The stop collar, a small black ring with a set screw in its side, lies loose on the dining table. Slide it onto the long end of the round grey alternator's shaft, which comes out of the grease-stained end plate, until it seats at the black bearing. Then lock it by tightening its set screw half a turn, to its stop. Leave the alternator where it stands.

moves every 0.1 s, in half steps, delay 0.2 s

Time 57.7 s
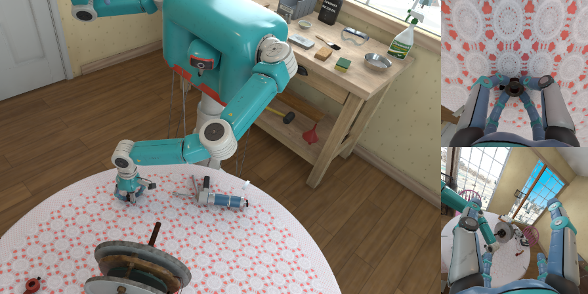C546 R429592488543508410412527461126t500427623i572500623m500572623r428500623e392649570 L454745419501600500539500408026t500520622i520500622m500480622r480500622e521664415

hold
L504484501499492504500
L504472499498484511500
L506462497496476515500
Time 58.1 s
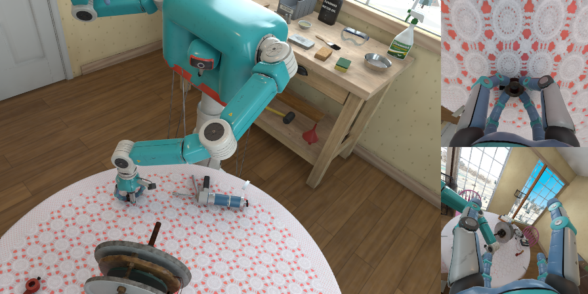C546 R429592488543507410412528461126t500427623i572500623m500572623r428500623e392649570 L454744419499600500541500409026t500519622i519500622m500480622r480500622e522664414

L508456499497470517500
L508454499497468519500
L510458496497468521500e540484471
L510460496497470521500
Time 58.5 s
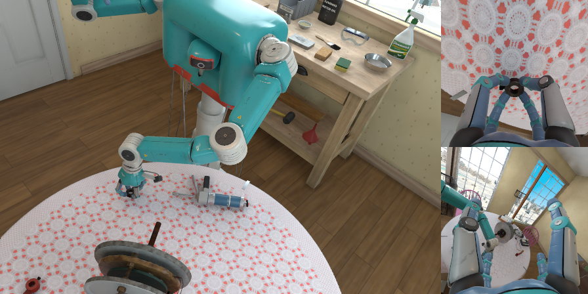C546 R429592488543507410412527461126t500427623i572500623m500572623r428500623e392649570 L455735418487599496559504419026t500519622i519500622m500480622r480500622e530661408

L510462496497470521500
L511466496498468523500
L513468496498468523500
L513470496500470522500
